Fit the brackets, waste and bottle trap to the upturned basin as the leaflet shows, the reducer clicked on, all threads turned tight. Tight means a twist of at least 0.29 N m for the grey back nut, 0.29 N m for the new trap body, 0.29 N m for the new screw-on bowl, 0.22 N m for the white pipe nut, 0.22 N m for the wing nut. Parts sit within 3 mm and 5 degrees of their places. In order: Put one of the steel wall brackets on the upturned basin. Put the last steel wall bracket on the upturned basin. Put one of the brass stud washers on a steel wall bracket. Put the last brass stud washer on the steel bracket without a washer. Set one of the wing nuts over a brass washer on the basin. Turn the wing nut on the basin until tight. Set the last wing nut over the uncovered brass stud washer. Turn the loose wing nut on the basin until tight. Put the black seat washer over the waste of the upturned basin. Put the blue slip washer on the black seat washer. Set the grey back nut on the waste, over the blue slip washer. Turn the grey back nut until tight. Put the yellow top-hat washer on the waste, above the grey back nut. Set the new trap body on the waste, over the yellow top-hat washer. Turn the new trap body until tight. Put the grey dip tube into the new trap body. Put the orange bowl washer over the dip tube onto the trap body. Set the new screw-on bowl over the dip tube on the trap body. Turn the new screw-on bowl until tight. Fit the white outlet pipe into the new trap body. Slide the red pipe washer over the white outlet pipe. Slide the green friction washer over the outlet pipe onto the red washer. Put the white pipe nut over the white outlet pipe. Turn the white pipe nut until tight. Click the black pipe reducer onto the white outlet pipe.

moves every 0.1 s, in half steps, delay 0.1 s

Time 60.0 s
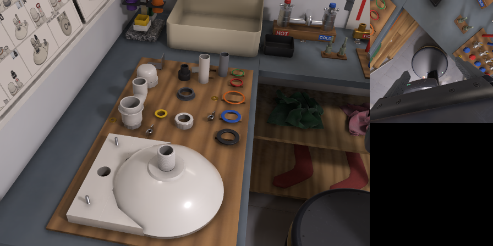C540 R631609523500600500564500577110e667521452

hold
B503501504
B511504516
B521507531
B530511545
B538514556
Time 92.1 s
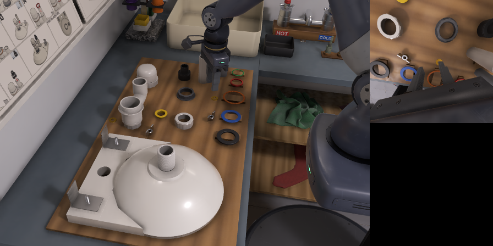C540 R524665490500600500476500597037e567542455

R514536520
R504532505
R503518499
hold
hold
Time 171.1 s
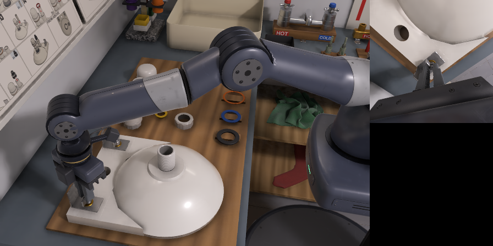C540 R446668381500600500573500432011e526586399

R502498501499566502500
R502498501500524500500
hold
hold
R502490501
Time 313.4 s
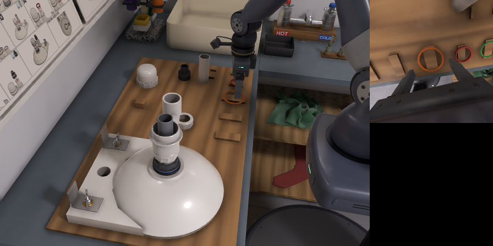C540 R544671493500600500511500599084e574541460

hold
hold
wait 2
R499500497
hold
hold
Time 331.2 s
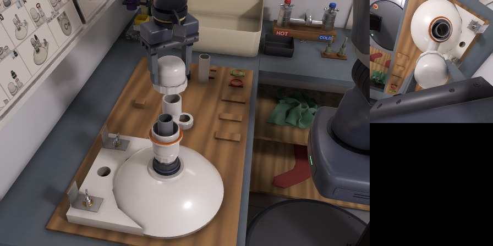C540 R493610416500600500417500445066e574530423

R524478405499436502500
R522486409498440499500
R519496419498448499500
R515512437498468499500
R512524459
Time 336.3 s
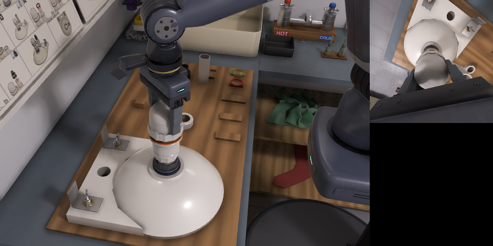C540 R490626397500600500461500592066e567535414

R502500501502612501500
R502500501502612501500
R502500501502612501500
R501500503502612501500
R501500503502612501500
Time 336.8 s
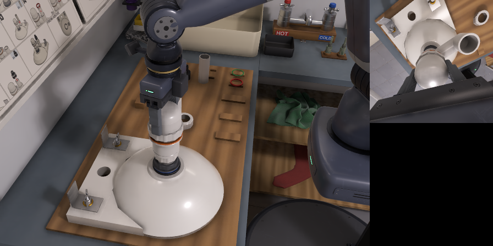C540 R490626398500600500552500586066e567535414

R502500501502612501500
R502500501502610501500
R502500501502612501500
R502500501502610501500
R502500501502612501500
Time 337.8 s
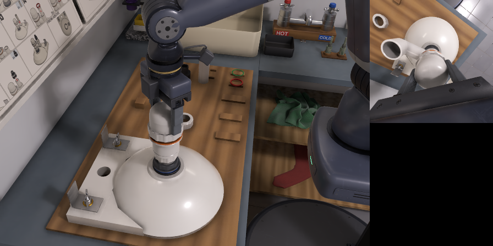C540 R490626398500600499550499413066e567534415

hold
hold
R502500501502500501511
hold
hold
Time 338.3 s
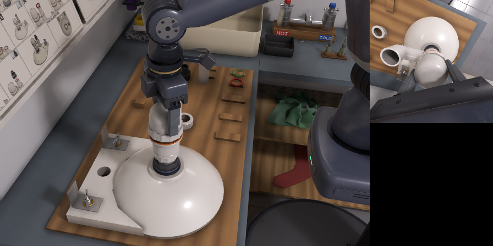C540 R490626397500600500542500409076e567534414

R502498504500500500500
R501498503500476500500
R502498501500432500500
R500498500500400500500
R502498501500390500500
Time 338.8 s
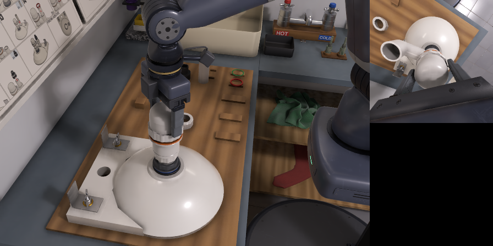C540 R490626397500600500569500428077e567535414

R502498501500388500500
R502498501500388500500
R502498501501388498500
R502500501501390498500
R502500501500390500500
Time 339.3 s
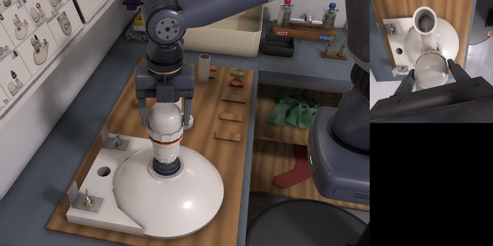C540 R490626397500600500599500514077e567535414

R502498504500390500500
R502498504500388500500
R502498501500388500500
R502498501500388500500
R502498501500388500500
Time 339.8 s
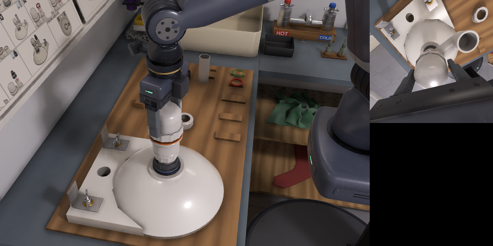C540 R490626397500600500528500596077e567534414

R502498501501390498500
R502498501501390498500
R502500501500388500500
R502500501500388500500
R502498501500390500500
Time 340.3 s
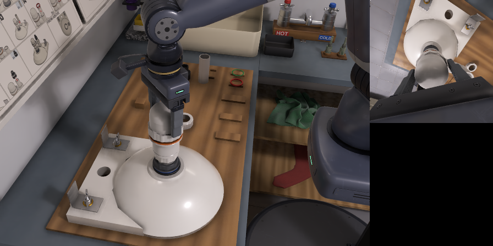C540 R490626397500600500431500572077e567535414

R502498501500390500500
R502498504500388500500
R502498504500388500500
R502498501500390500500
R502500501500390500500
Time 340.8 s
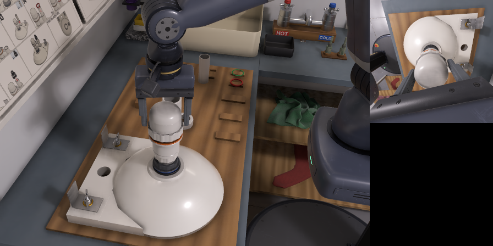C540 R490626398500600500401500486077e567534414

R502500501500388500500
R502498501500390500500
R502498501500390500500
R502498501500388500500
R502498501500414500500
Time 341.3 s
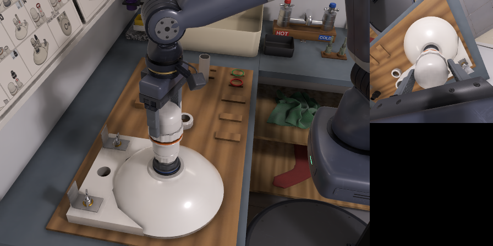C540 R490626397500600500472500404077e567535414

R502498501500458500500
hold
hold
R503500502500502500483
hold
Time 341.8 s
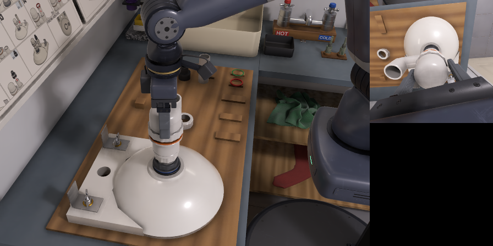C540 R490626397500600500501500400077e567535414

hold
hold
R502498501500524500500
R502498501500570500492
R502498501499600502500
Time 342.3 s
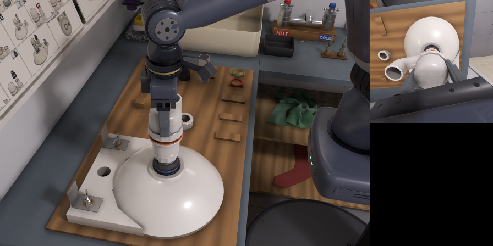C540 R490626397500600500486500401066e567535414

R502498501499608502500
R501498503499612502500
R501498503499612502500
R501498503501612503500
R501498503501612503500
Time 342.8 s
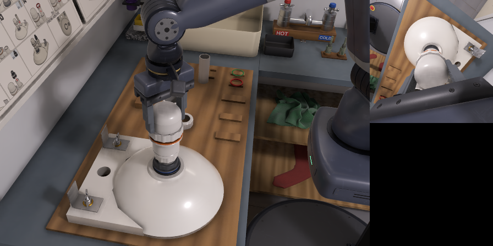C540 R490626397501600500408500462066e567535414

R502498501501610503500
R502498501501610503500
R502498501501610503500
R501498503501612503500
R501498503501610503500
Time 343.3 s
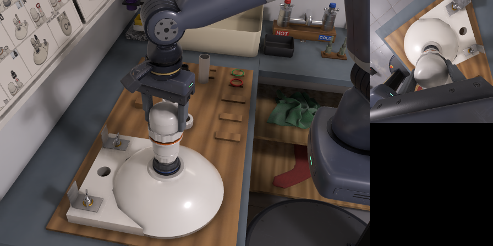C540 R490626397501600500415501552066e567535414

R501498503501610503500
R502498501502610501500
R502498501502612501500
R503498502502612501500
R503498502502610501500
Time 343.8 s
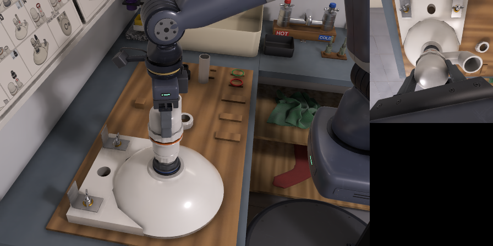C540 R490627397500600499502501600066e567535414

R503498502502610501500
R502498501502612501500
R502498501502610501500
R502498501502610501500
R502498501502612501500
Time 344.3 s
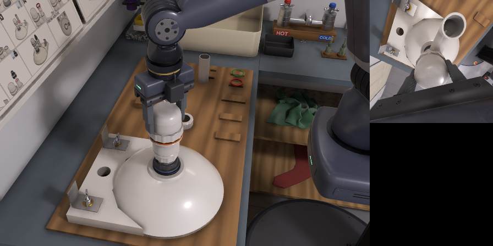C540 R490627397500600499587500549066e567535414

R502498501500612500500
R502498501500612500500
R502498501500612500500
R502498501500610500500
R502498501500610500500
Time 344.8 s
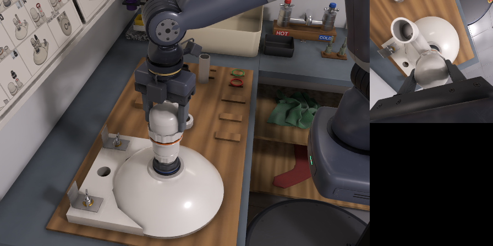C540 R490627398500600500580500439066e567535414

R502498501500586500500
R502498501500544500500
hold
hold
R502498501500500500511
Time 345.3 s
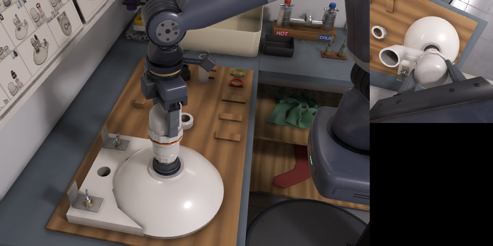C540 R490627397500600500541500409066e567535414

hold
hold
hold
R502498501500492500500
R502498501500452500500
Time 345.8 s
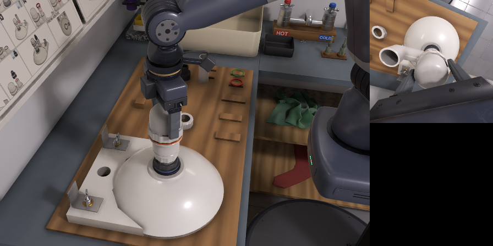C540 R490627397500600500541500409077e567535414

R502498501500412500500
R503498502500392500500
R502498504500388500500
R501498503501388498500
R502500501501390498500
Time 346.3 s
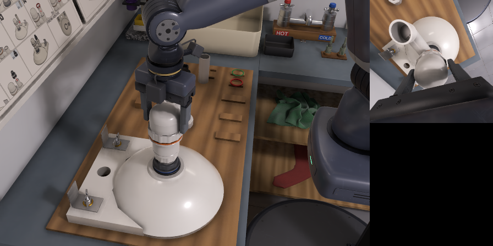C540 R490627398500600500596500472077e567535414

R502500501500388500500
R502498501500388500500
R502498501500390500500
R502498501500388500500
R503498502500388500500
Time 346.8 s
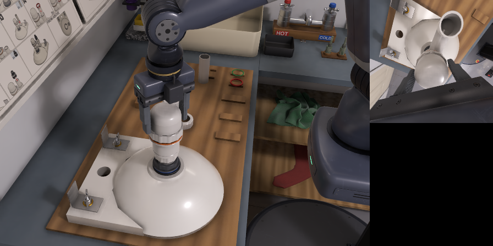C540 R490627397500600500579500561077e567535414

R503498502501388498500
R502498501501390498500
R502500501500388500500
R502500501500388500500
R501498503500390500500
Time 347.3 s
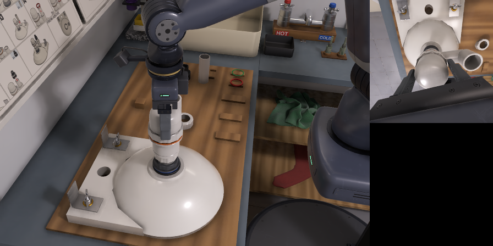C540 R490627397500600500476500597077e567535414

R501498503501388498500
R502498501501390498500
R502498501500388500500
R502498501500390500500
R503498502500390500500
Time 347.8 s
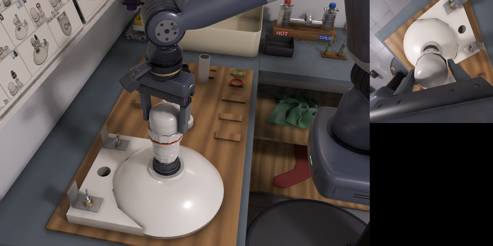C540 R490627397500600500404500528077e567535414

R502500501500388500500
R502500501500390500500
R502498501500390500500
R502498501500390500500
R503498502500390500500
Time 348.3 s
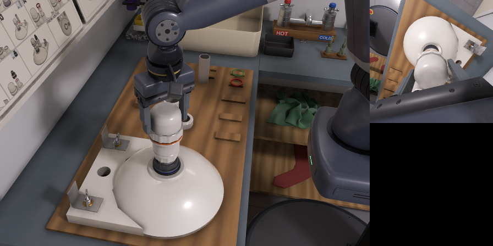C540 R490627397500600500421500439077e567535414

R503498502500388500500
R501498503500396500500
R501498503500434500500
hold
hold
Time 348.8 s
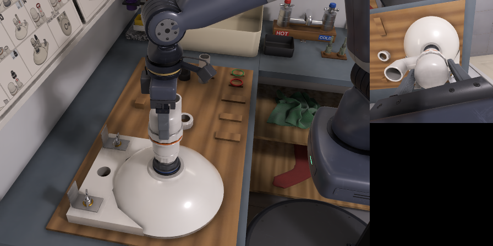C540 R490627398500600500500500400077e567535414

R502500501500500500482
hold
hold
R502498501
R502498501500508500500
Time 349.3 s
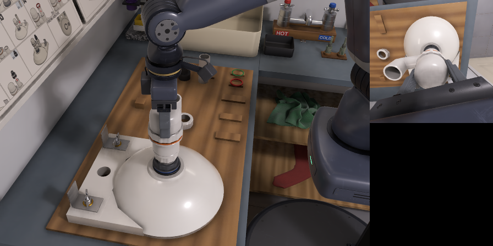C540 R490627397500600500501500400067e567535414

R502498501500548500492
R502498501500588500500
R502498501500606500500
R502498501500612500500
R502498501499612502500
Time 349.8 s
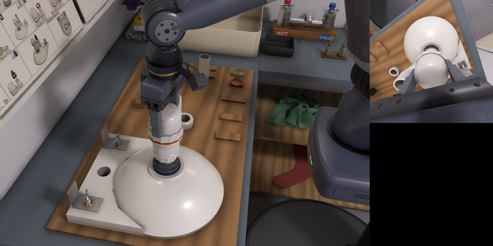C540 R490627397500600500448500414066e567535414

R502498501499612502500
R502498501500612500500
R502498501499612502500
R502498501501610503500
R502498501502610501500
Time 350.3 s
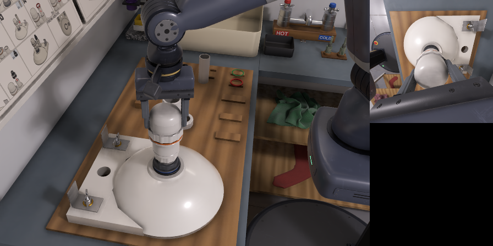C540 R490627397500600500400500502066e567535414

R502498501501612503500
R502498501501612503500
R502498501501610503500
R502498501502610501500
R502498501502612501500
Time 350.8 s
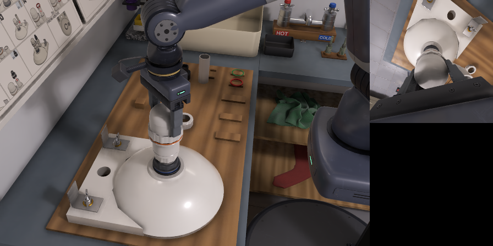C540 R490627397501600499461501592066e566535414

R502498501502612501500
R502498501502610501500
R502498501502612501500
R502498501502612501500
R502498501502610501500
